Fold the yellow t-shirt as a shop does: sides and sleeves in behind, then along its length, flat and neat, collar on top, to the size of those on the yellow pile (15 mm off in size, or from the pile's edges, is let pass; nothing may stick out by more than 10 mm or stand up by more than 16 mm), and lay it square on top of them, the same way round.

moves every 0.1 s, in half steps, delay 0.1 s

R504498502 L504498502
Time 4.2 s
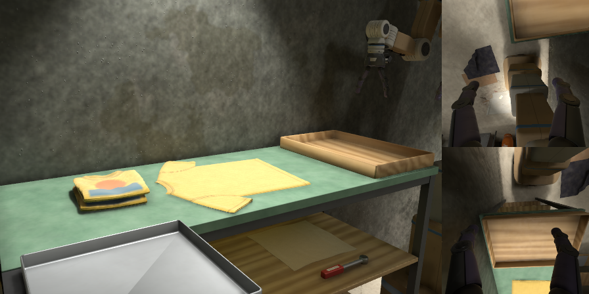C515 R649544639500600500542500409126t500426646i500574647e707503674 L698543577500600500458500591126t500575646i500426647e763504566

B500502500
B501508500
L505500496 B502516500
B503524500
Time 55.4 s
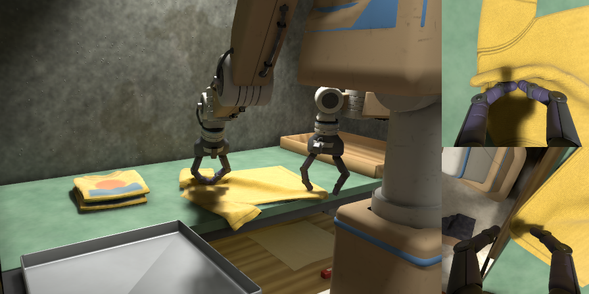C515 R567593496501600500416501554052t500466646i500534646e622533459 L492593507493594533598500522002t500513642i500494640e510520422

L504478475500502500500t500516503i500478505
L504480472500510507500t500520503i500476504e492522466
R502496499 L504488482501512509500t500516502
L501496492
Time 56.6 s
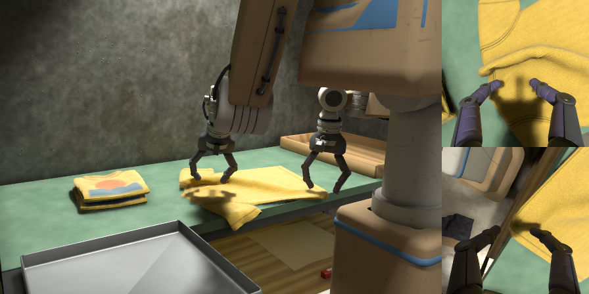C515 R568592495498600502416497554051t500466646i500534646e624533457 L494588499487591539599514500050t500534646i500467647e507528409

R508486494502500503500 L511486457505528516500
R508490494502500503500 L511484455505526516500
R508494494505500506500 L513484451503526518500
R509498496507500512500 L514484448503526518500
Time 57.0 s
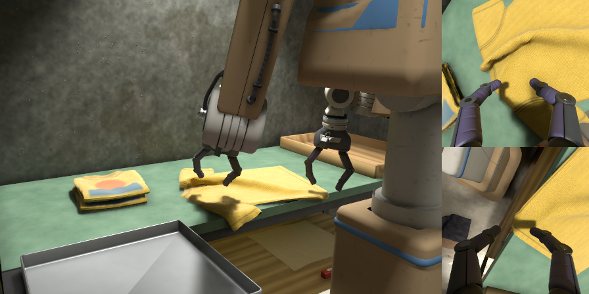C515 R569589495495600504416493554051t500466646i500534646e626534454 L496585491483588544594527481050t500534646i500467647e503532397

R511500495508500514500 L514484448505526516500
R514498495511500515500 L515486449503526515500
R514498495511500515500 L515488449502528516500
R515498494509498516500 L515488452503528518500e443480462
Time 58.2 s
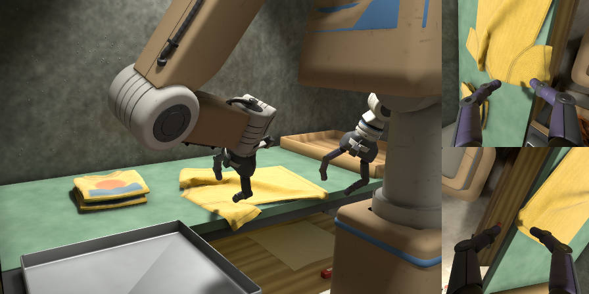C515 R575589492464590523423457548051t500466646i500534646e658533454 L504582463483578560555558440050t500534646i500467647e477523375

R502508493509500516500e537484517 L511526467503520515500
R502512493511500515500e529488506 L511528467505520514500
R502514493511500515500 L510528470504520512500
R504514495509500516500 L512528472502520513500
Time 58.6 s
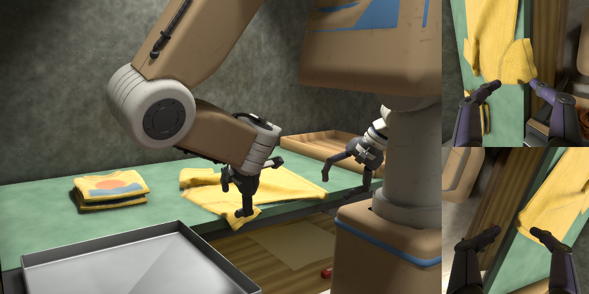C515 R576591491454584529429446545051t500466646i500534646e667530458 L506588456484575564539564434050t500534646i500467647e476522372

R504514495508500514500 L510524476502520513500
R502514496509498513500 L507520480502520513500
R500512497511500515500 L505516484502522513500
R502510496511500515500 L503512488504520512500
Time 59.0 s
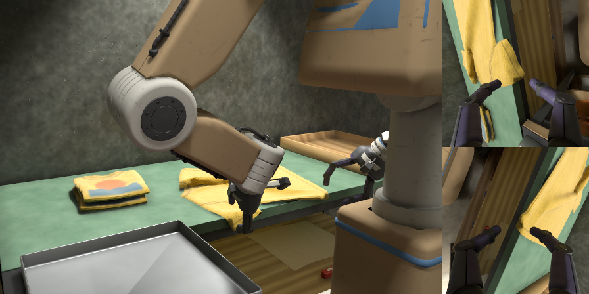C515 R576594491446577534435436541051t500466646i500534646e670529456 L508594452487573568522569431050t500534646i500467647e477522369

R502504496508500511500 L502506493503514508500
L502500496501508504500
hold
hold
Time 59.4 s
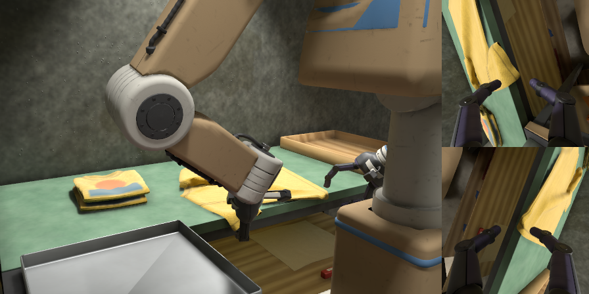C515 R576596490440571538440429537051t500466646i500534646e671528454 L509596450490571570510571430050t500534646i500467647e476522369

hold
hold
R499498498 L501500502503498500500t500507500i500493500
R496498501 L501502504t500508500i500492500
R492500503501502502500 L502504506506498501500
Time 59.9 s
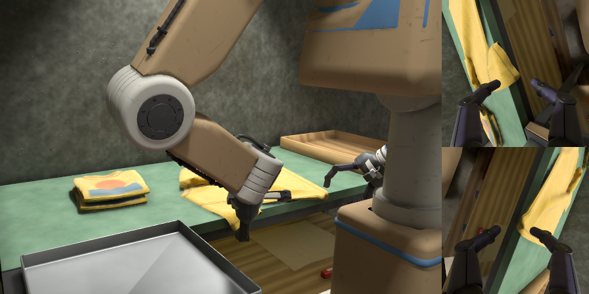C515 R575596491440571538440429537051t500466646i500534646e671529453 L509596451490570571510571431057t500537646i500464647e477522369

R491500504501504502500 L500506507508496501500
R490502503501504502500 L500510510511496502500
R488502504501504502500 L501510512512496503500e521514512
R486502505501504502500 L501510512512494503500
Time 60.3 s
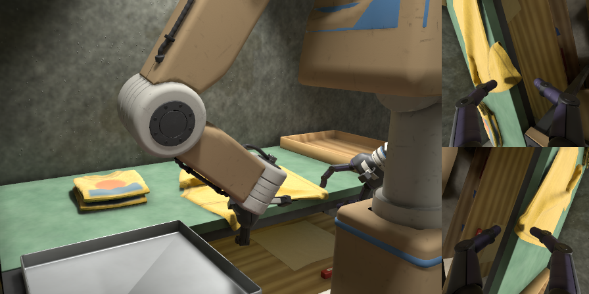C515 R573597492440570539442428538051t500466646i500534646e669530453 L508598453487565575511576436065t500541646i500459647e480524369

R485502506501504502500 L499510513512494503500
R486500505501504502500 L500510510511496502500
R490500503501504502500 L500508507510496500500
R493500500501504502500 L502504506508498501500
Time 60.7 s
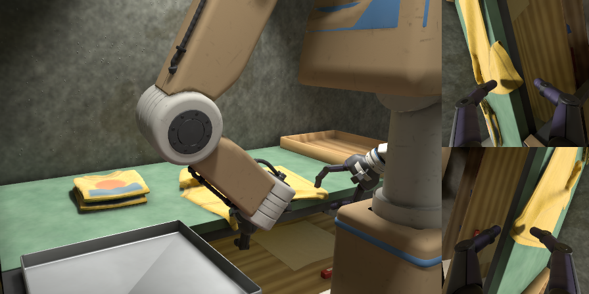C515 R570597493441569542444427540051t500466646i500534646e665531452 L508601456484558580512581443066t500541646i500459647e485527372

R496500501 L501502504504498502500
hold
hold
hold
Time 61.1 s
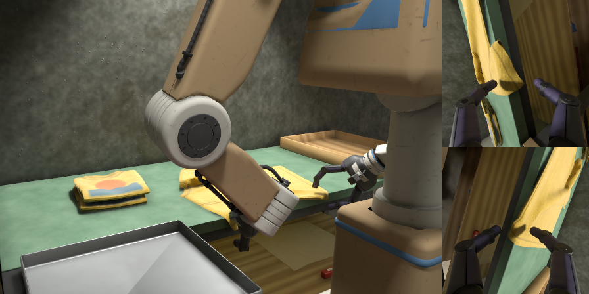C515 R569598494441568543445427540051t500466646i500534646e663532451 L508601457482556581512583445066t500541646i500459647e488529372

R497498500 L501498502
R493498500 L500498507
R488496504 L498496514
R485496506 L497496517
R483496507 L499496518
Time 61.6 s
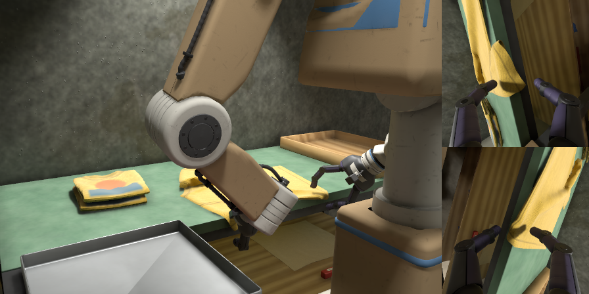C515 R567598494441568543445427540051t500466646i500534646e662532452 L508601458482556581512583445066t500541646i500459647e488529373

R485496506 L499496518502502499500
R488496504 L499494516
R492496503 L500494510
R496494501 L501490504
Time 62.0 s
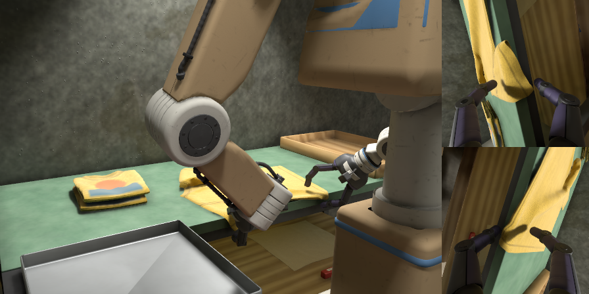C515 R563597496441568543445427540051t500466646i500534646e658533453 L507601463483556581512583446066t500541646i500459647e487529376

R500492500 L501488502
R503488500 L502484499
R503486500 L502482499
R502484499 L502482496
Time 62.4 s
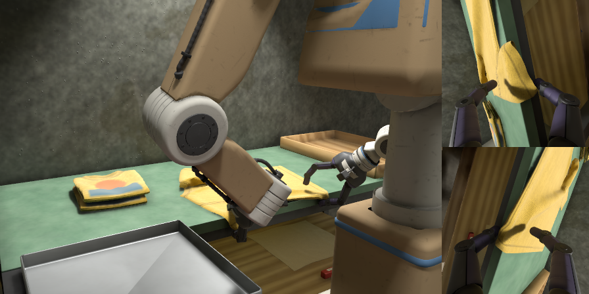C515 R563596496441568543445427540051t500466646i500534646e659533453 L507599463483556581512583446066t500541646i500459647e486528375

R503484498 L504482495
R504486499 L504482492
R503486500 L504482492
R503484500 L505480494
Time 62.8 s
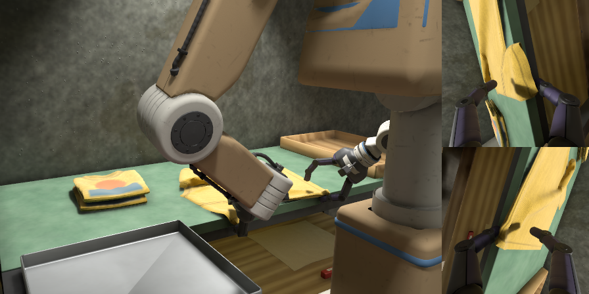C515 R564593496441568543444427540051t500466646i500534646e660533453 L508595462483556581512583445066t500541646i500459647e485527374

R503484500 L504480495
R502486503 L502482496
R501488504 L500482497e492496503
R499490508 L500484500e492496506
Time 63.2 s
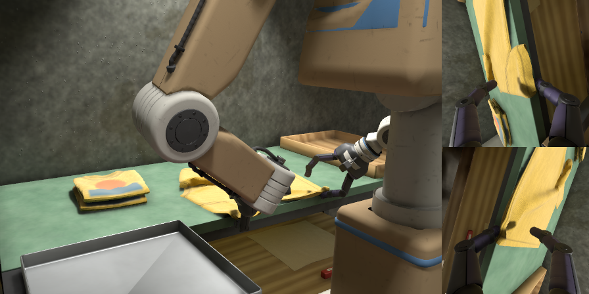C515 R564591497441568543444427540051t500466646i500534646e661532453 L508592461483556581512583445066t500541646i500459647e484527373

R500492510 L500486503
R500492510 L501488502
R498494507 L501490502
R500496503
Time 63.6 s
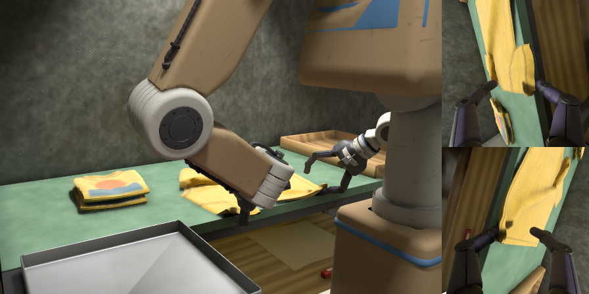C515 R563589499441568543445427540051t500466646i500534646e661532455 L508589462483556581512583445066t500541646i500459647e482526373

L500496500
hold
hold
R503500498t500505500i500495500 L502500496t500495500i500505500
R505500496 L502502496
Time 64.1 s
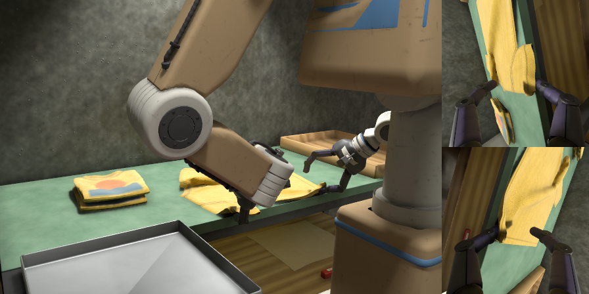C515 R563589499441568543445427540051t500466646i500533646e661532455 L508589462483556581512583446065t500541646i500459647e482526373

R504502495t500505500e504500505 L504502495t500495500i500505500
R504502495t500505500i500495500 L502504493t500495500i500505500
R505502494t500505500i500495500 L502504493t500495500i500505500
R506502495t500505500i500495500 L501502494t500495500i500505500
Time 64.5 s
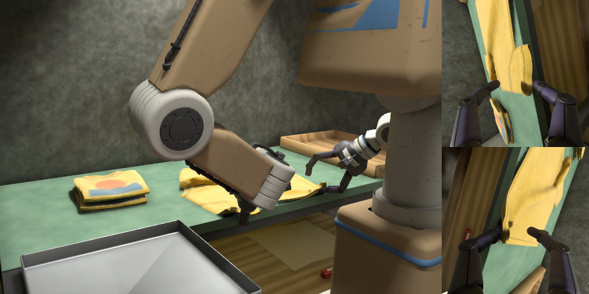C515 R564590499441568543445427540038t500473646i500528646e661532455 L508590461483556581512583446053t500535646i500465647e482526373

R506502495t500505500i500495500 L502502493t500495500i500506500
R506502495t500505500i500496500 L502502493t500494500i500506500
R504502495t500505500i500495500 L502502496t500494500i500506500
R505500496t500505500i500496500 L502502496t500494500i500506500
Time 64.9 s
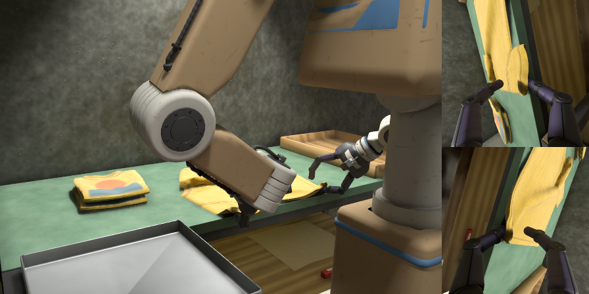C515 R565591498441568543444427540026t500479646i500522646e662532455 L508591460483556581512583446039t500528646i500472647e483526372

R505500496t500505500i500496500 L502502496t500494500i500506500
R505502496t500505500i500496500 L502502493t500494500i500506500
R505502494t500505500i500496500 L502502493t500494500i500506500
R505502494t500505500i500496500 L501504494t500494500i500506500
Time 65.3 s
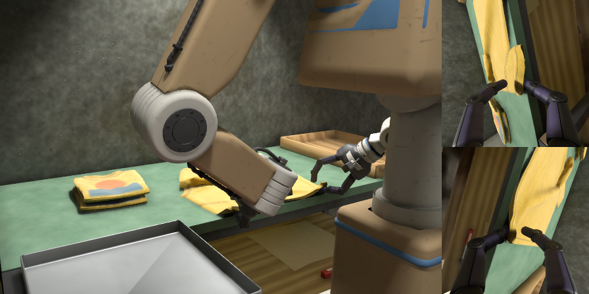C515 R566592497441568543445427540015t500486646i500517646e662532454 L509592459483556581512583446025t500520646i500479647e483527372

R505502496t500505500i500496500 L502504496t500494500i500506500
R505502496t500505500i500495500 L504502495t500494500i500506500
R505502494t500505500i500495500 L502502493t500494500i500506500
R505502494t500505500i500495500 L502502493t500494500i500506500
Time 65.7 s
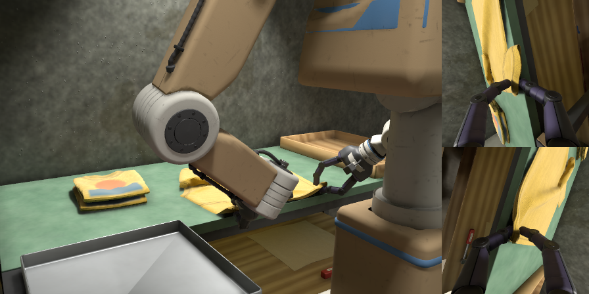C515 R567592497441568543445427540004t500492646i500512646e663532454 L509593459483556581512583446011t500513646i500486647e484527372

Rt500505500i500495500 L502502493t500494500i500506500
Rt500506500i500495500 L502502496t500494500i500506500
R502498499i500493499 L502504496t500494499i500507499
Rt500507496i500490496 L501504494t500493499i500508499
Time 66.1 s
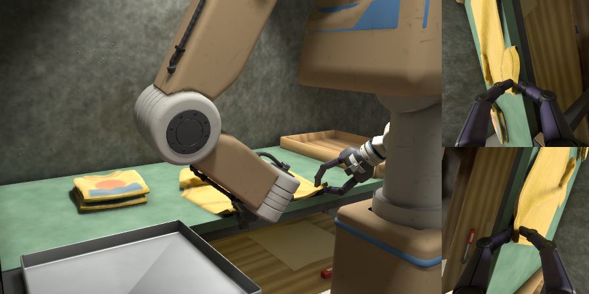C515 R567593496441568543445427540000t500495648i500511648e663532454 L509594458483556581512583446000t500507647i500490648e484527371

Rt500519489i500473486 L502502493t500497499i500504498
Rt500528482i500460474 L501500494t500486493i500520490
Rt500531480i500457470 Lt500475485i500535478
Lt500469479i500544468
L502498499
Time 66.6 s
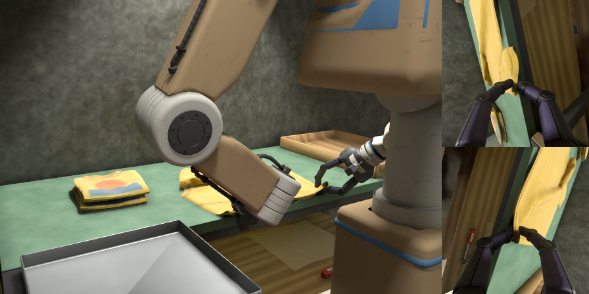C515 R567593496441568543445427540000t500496647i500511647e663532454 L509595457483556581512583446000t500505647i500491648e485527371

hold
Lt500471481
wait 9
L503498498498500501500
L502498496497498500500
R502496496499500498500 L505496494493498498500
L506496491490496497500
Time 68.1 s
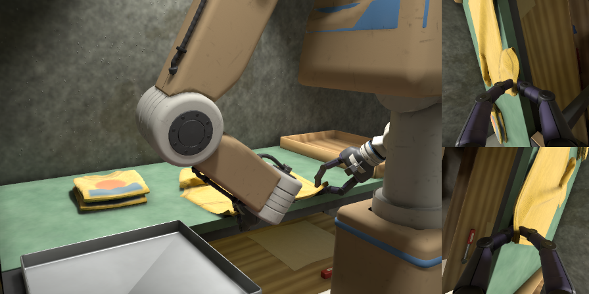C515 R567593496441568543445427540000t500496647i500511647e663532454 L510595456483557581512582445000t500505646i500491648e485528371

R500498497498500497500 L507496490490496497500
R502498496 L511496487488496497500
R502496496498500497500 L512494486485494496500
R503498498496500495500 L514494485484494495500
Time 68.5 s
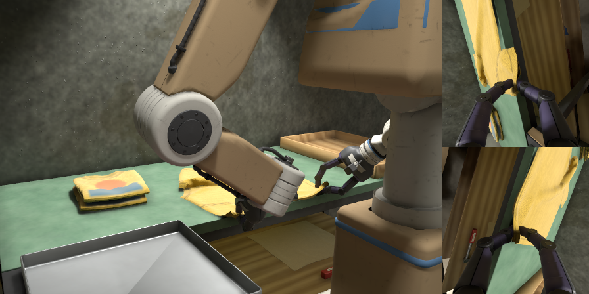C515 R567593495442570542443429541000t500496647i500511647e663532454 L511595454482563575516577439000t500505646i500491648e485527370

R503498498496502495500 L513494483482494493500
R502496496496502495500 L513494481481492494500e499500508
R501496494496500495500 L516496481478492494500
R502496496495500494500 L514496482478492494500
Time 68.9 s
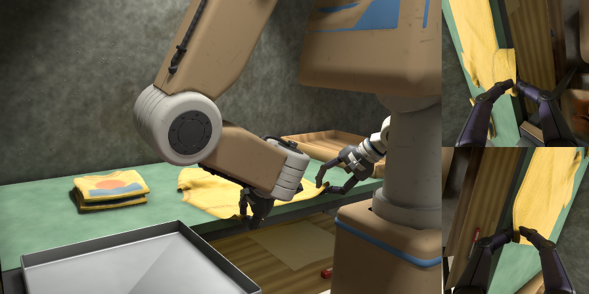C515 R568593495445573540441432543000t500496647i500511647e663532454 L514594451482573565522568430000t500505646i500491648e485527371

R502498496495500494500 L513494483480492493500
R502498496496500495500 L516494481480492493500
R502498496496500495500 L513496483481492494500i500541470
R500496497496500495500 L511494485481492494500
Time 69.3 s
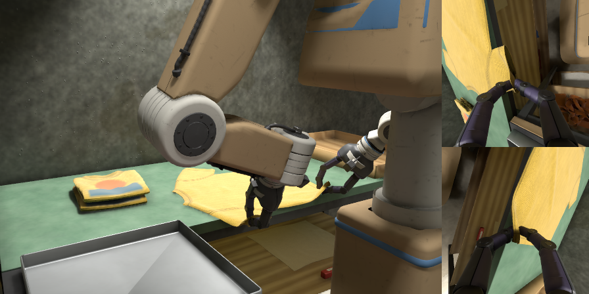C515 R568593494448577538438436545000t500496647i500511647e662532454 L517594446482583552530555422000t500504646i500493647e486528372

R499498498501500502500 L501496502500500500500
hold
L503496500
hold
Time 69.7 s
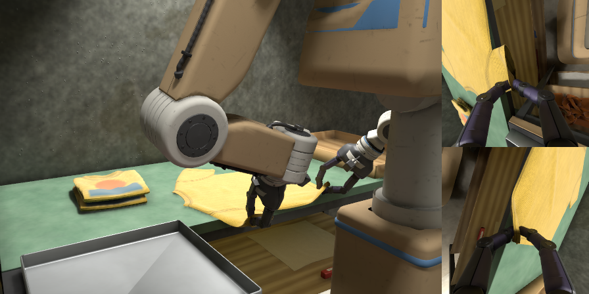C515 R568593494448577538438436545000t500496647i500511647e662532454 L517594446482584551531554422000t500502645i500492648e486528373

R502498499 Li500543469
hold
hold
hold
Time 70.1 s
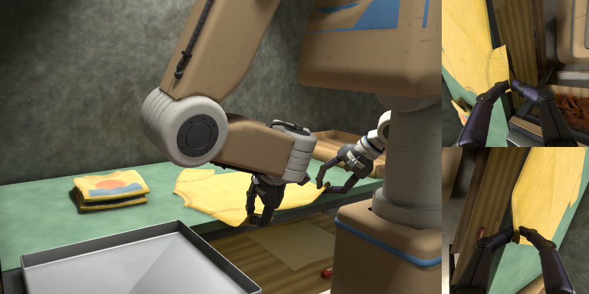C515 R568593494448577538438436546000t500496647i500511647e662532454 L517594447482584551531554422000t500501644i500491648e487528373

Lt500475484i500544468
hold
Li500545467
hold
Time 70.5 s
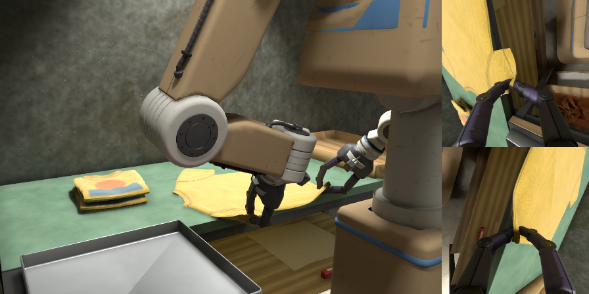C515 R568593494448577538438436545000t500496647i500511647e662532454 L517594447483584551531554422000t500500644i500490649e486528373

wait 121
Ri500458471 Li500544468
Rt500526484i500462477 Lt500480488i500540474
R502498499499500498500t500524486i500466480 L502498499497500500500t500483490i500536477
Rt500522488i500469483 L503496498496498498500t500485491i500533480
R502496499498502497500t500520489i500471485 L505496496493498498500t500486493i500531482
R500496497498502497500t500519490i500472486 L505496494490498497500t500487493i500530483
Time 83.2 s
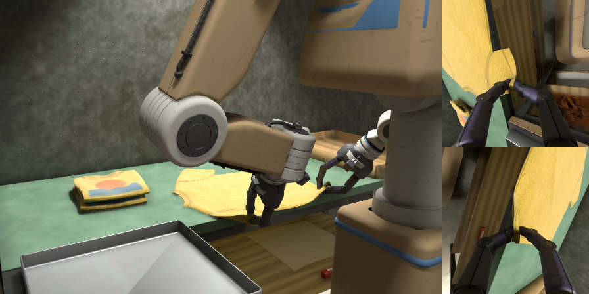C515 R568593494449577537438437546000t500495647i500511648e662532454 L518594446483585550532552421000t500501644i500490649e486528373

R499496498496502495500i500473486 L505496494489498495500t500487494i500529484
R500496497496502495500t500518491i500474487 L508496494488498494500t500488494i500528485
R502496499496502495500i500475487 L510498493486496495500
R500498497495502494500i500475488 L510496493485496496500i500527485
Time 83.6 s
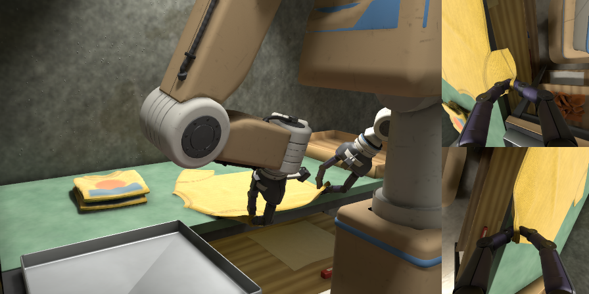C515 R568593494452580536436440548000t500495647i500511648e660533454 L519594445485589542535545418000t500501645i500490649e487529372

R500498497495502494500t500517491 L510496493484496495500
R502498499495502494500 L509496491485498493500t500489494i500526486
R502496499495502494500 L509496491485498493500
R500496497495502494500i500476488 L507496492484496495500
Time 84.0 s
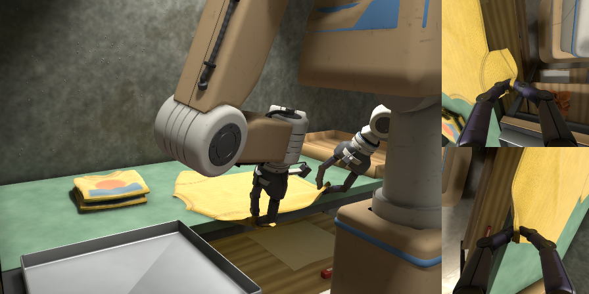C515 R569593494457583534434445551000t500495647i500511648e658533455 L521594444488594532539534414000t500500645i500490649e493531369

R500496497495504494500 L507496492484496495500
R500498500495504494500 L508496494486498495500
R499498498496502495500 L508498494488498497500
R500498497496500495500 L506498495490498497500
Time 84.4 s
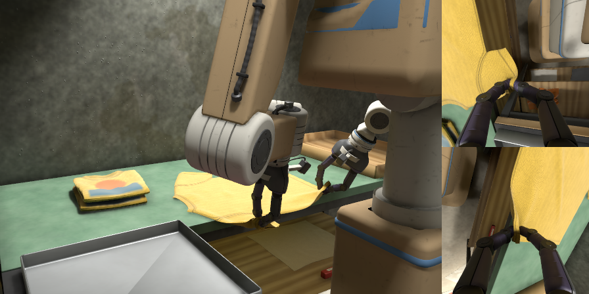C515 R569593494461586532433450555000t500495647i500511648e655534455 L522593442492598521542522412000t500500644i500490649e502533368

R500496497496500495500 L505498494490498497500
L504498495493498498500
R502498499499502498500 L503496498496498498500
R502498499
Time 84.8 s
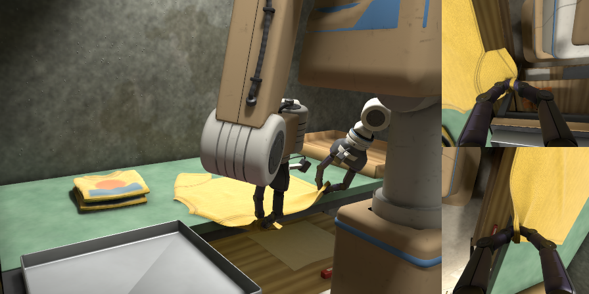C515 R569593493464588530432453556000t500495647i500511648e654534455 L523593441494599514543515411000t500500644i500490649e506534370

hold
hold
hold
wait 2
Le507500492
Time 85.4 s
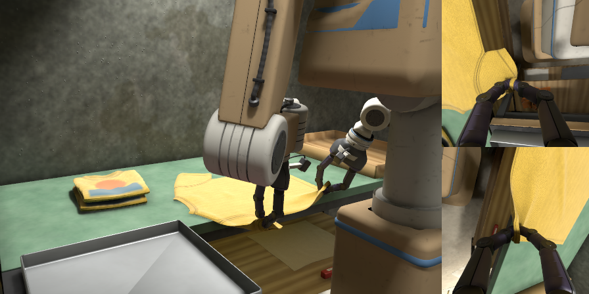C515 R569593493465588530432453557000t500495647i500511648e654534455 L523593441494599513544514411000t500500644i500490649e507535370

hold
Le510500493
L500494497
R500496497497502500500 L500488497
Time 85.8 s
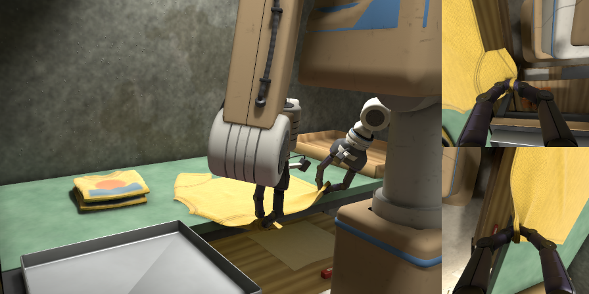C515 R569593493465588530432453557000t500495647i500511648e654534455 L523593441494599513544514411000t500500644i500490649e508534369

R499494498497504500500 L500486500
R499492498497504500500 L500484500e507502502
R500492500498504497500 L500482503e508502504
R502492499498504497500 L500480503e506502505
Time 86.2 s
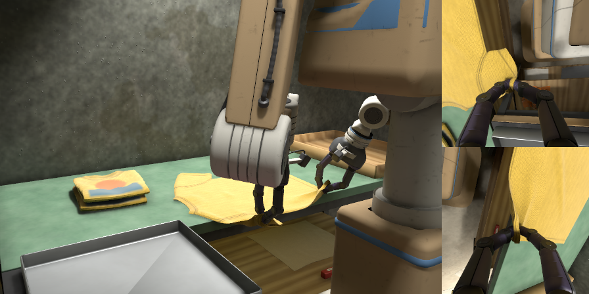C515 R568592493466589529433455559000t500495647i500511648e653534454 L523590441494599513544514411000t500500644i500490649e508535368

R500492500496504498500 L498478504498500501500
R500492500496506498500 L498476504
R500492500495506496500 L496476508
R498492501495506496500 L494476509499498498500
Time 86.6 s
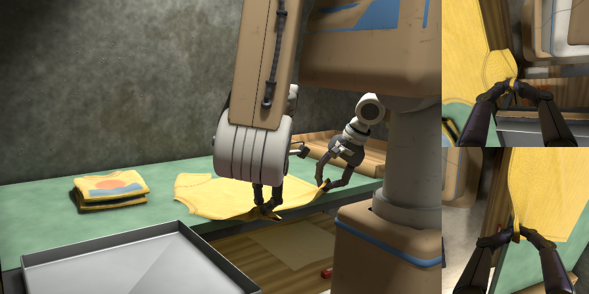C515 R568591494469591528435458563000t500495647i500511648e651535454 L522586443494599512544514411000t500500644i500490649e509535370

R498492501496506498500 L494476512
R498492501498506497500 L492476513
R500492503495506496500 L492474516
R498492504495506496500 L491476519
